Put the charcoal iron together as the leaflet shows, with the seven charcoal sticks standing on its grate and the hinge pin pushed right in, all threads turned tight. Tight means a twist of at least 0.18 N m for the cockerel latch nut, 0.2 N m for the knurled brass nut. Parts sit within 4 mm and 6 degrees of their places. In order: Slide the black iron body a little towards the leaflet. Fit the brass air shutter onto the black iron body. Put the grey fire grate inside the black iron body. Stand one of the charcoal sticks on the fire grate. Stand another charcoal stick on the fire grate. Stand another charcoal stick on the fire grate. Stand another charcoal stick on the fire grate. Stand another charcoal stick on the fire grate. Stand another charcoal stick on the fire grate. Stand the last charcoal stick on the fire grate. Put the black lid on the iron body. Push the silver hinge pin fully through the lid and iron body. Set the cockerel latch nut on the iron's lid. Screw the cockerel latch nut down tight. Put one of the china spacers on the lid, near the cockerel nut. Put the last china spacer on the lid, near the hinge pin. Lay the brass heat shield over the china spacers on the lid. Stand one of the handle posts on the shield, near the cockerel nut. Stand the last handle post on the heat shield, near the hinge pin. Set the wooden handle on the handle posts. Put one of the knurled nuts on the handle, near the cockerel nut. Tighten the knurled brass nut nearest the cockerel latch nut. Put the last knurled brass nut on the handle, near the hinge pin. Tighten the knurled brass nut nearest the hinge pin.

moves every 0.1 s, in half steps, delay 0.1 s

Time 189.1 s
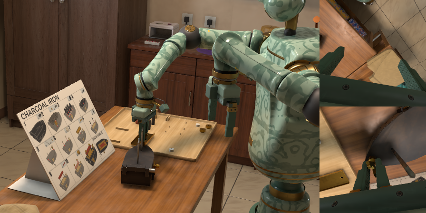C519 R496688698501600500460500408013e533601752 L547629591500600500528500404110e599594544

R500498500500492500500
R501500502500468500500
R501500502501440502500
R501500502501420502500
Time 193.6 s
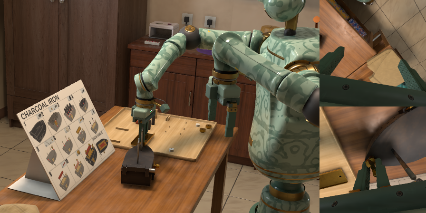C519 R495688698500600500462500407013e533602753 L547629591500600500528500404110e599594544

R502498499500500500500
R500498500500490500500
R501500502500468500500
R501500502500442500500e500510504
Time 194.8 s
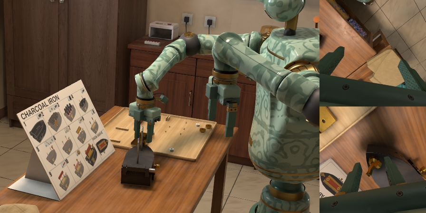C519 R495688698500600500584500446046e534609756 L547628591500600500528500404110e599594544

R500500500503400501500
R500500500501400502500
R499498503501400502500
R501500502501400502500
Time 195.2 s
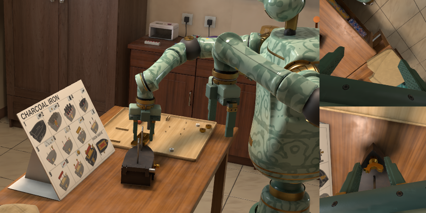C519 R495688698500600501599500517046e534613757 L547629591500600500528500404110e599594544

R500500500501400502500
R502500499501402502466
R500498500501414502500e501508502
R502500499500430500500
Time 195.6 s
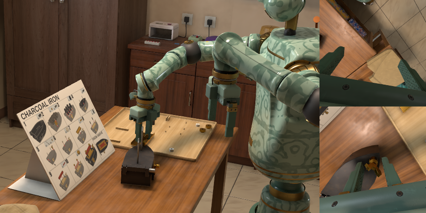C519 R495688698499600500562500578022e535617758 L547629591500600500528500404110e599593544

R500498500500458500500
hold
hold
hold
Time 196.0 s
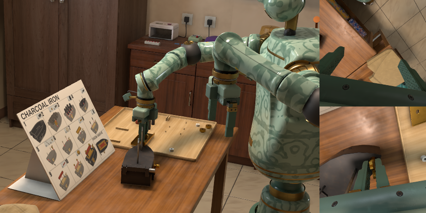C519 R495688698499600500540500592012e535618758 L547628591500600500528500404110e599594544

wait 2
R502500499500530500500
R502500499500560500500
R502498499500582500500
R500498500499594498500
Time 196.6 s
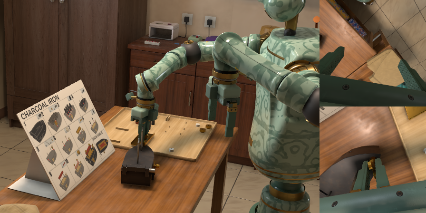C519 R495688698499600500559500581012e535617758 L547629591500600500528500404110e599594544

R500498500499600498500
R500498500499600498500e497478495
R500498500497600499500
R499498498498602501500
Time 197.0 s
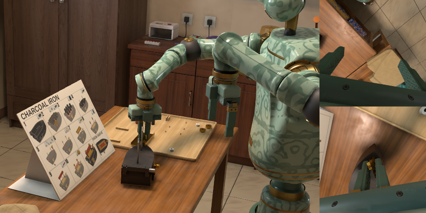C519 R496688698500600501597500522012e535614757 L547628591500600500528500404110e599593544

R499498498500602500500
R499498498499600498500
R500500500499600498500e497476493
R500500500499600498500
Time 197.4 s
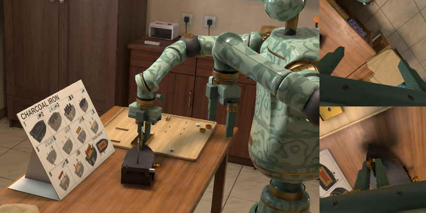C519 R496688698500600501587500450012e534610756 L547629591500600500528500404110e599593544

R500498500499600498500
R500498500500600500500
R500498500500602500500
R500498500497600499500
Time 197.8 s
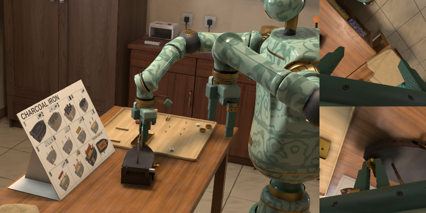C519 R496688698501600501530501404012e533606754 L547628591500600500528500404110e599593544

R502498499497588499500
R502498499499572498500e500476491
R502498499500542500500
R502498499500514500534
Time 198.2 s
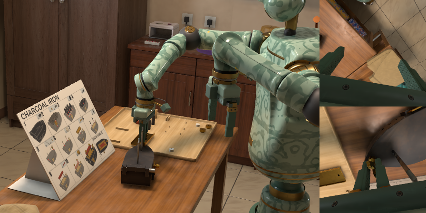C519 R496688698501600500466500406012e533602753 L547628591500600500528500404110e599593544

R502498499500500500500
R500500500500490500500
R501500502500466500500
R501500502501442502500
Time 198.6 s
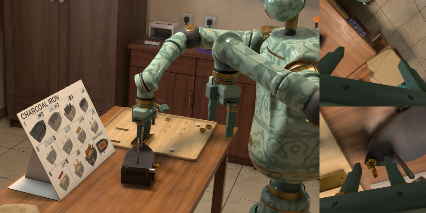C519 R496688698501600500462500408046e533601752 L547629591500600500528500404110e599593544

R501500502501420502500
R500500500501406502500
R500498500501402502500
R501498502501402502500
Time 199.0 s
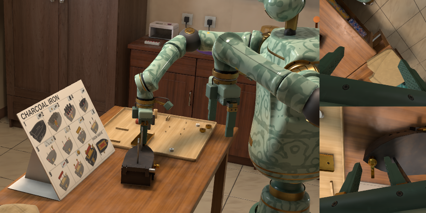C519 R496688698500600500516500401046e533605754 L547629591500600500528500404110e599593544

R500500500501400502500
R502500499503400501500
R500500500503400501500e501514502
R500498500500400500500
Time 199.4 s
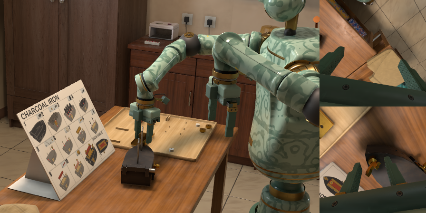C519 R496688698500600501579500438046e534610756 L547629591500600500528500404110e599594544

R501500502500402500500
R501500502501400502500
R500500500501400502500
R502500499501402502500
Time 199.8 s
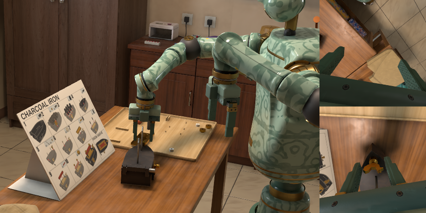C519 R495688698500600501600500508046e534614757 L547628591500600500528500404110e599594544

R500498500501400502500
R500498500501402502466e504510503
R500500500501414502500
R503500501501428502500
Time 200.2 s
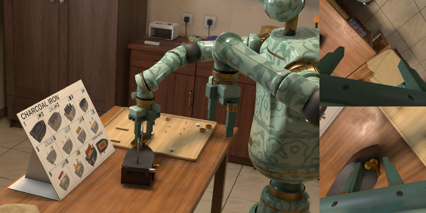C519 R495688698500600500569500573025e535617758 L547628591500600500528500404110e599594544

R500500500500458500500
R500500500500486500500
hold
hold
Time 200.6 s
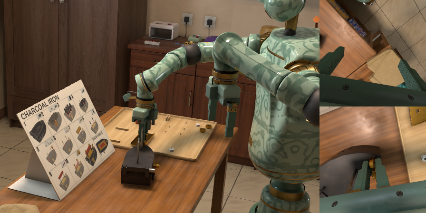C519 R495688698500600500540500591012e535619758 L547629591500600500528500404110e599593544

R500498500500528500500
R500498500500560500500
R502498499500582500500
R502498499497594499500
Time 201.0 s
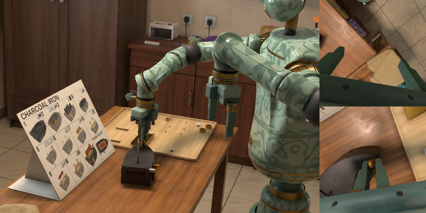C519 R495688698499600501559500581012e535618758 L547629591500600500528500404110e599593544

R502498499497600499500e496478497
R502500499499600498500
R500498500499600498500
R500498500499600498500
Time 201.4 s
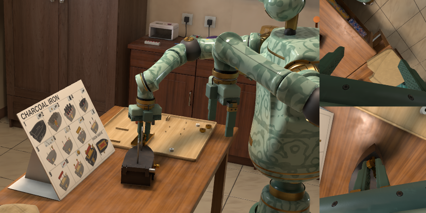C519 R496688698500600501598500522012e535614757 L547628591500600500528500404110e599593544

R500498500500600500500
R500498500500600500500
R499498498499600498500e497478493
R500498500497600499500
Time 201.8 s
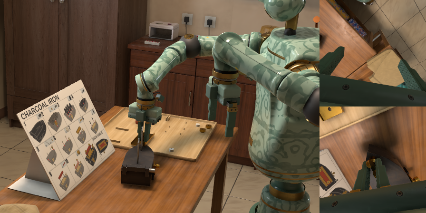C519 R496688698500600501587500450012e534611756 L547629591500600500528500404110e599593544

R500500500499600498500
R500500500499598498500
R500498500500588500500
R500498500500574500500e499480494
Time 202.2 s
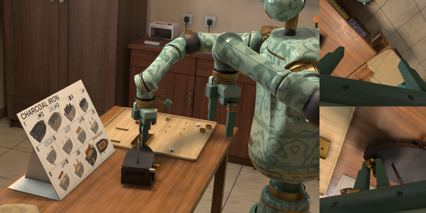C519 R496688698501600500531500405013e533607754 L547628591500600500528500404110e599594544

R500498500499556498500
R500498500498544501500
R502498499498542501500
R502498499499546498500
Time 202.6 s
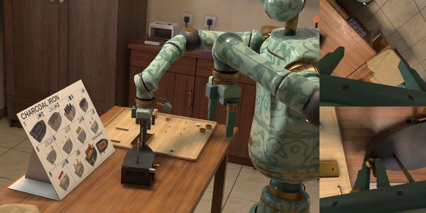C519 R495688698501600500486500401013e533604753 L547629591500600500528500404110e599594544

R502498499499548498500
R502500499500550500500
R502500499500550500500
R502498499499550498500e500484491
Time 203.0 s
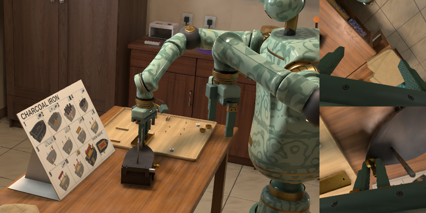C519 R495688698501600500452500412013e533602752 L547628591500600500528500404110e599594544

R502498499497550499500
R502498499498548501500
R502498499500536500500
R501498497500526500500
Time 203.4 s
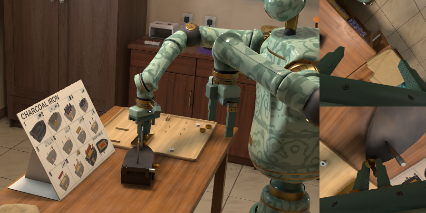C519 R496688698500600500424500435014e533599751 L547629591500600500528500404110e599593544

R500498500500492500500
hold
hold
hold
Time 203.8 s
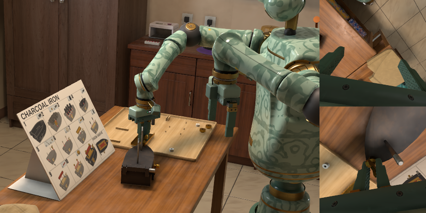C519 R496688698501600500423501436013e533599751 L547629591500600500528500404110e599593544

hold
R500500500498502501513
hold
R500500500500500500500
hold
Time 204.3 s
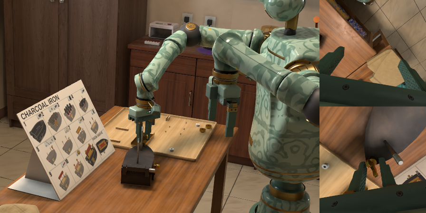C519 R495688698500600499423500437026e533599751 L547629591500600500528500404110e599593544

R502490499
R503470501
R507448505497500499500
R521432516493498495500
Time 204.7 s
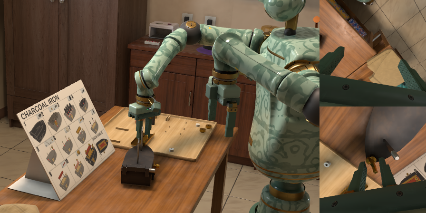C519 R496684698501600500423500436026e533597751 L547629591500600500528500404110e599593544

R536446534489498490506
R555500551479496484500
R570548562474496479500
R575570568474496477500
